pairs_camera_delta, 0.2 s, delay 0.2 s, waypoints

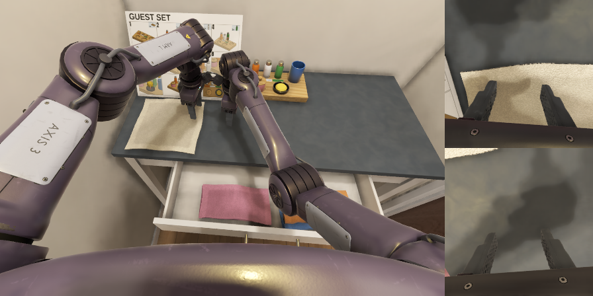R 33 -116 734, 1 54 84, 25 -82 52, 56. L -97 -142 749, 0 53 85, -25 82 -52, 56. Base. Head 0 57. Camera 1413, -1 -54 -84

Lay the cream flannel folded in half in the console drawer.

R: position x=-9 y=+0 z=+0 rotation rx=+0.0 ry=+0.3 rz=-0.7 | L: position x=-9 y=+0 z=+2 rotation rx=+0.0 ry=+0.4 rz=-0.3 | base forward=+6 left=+55 turn_left=+8.6 | head pan=+0.7 tilt=-0.1
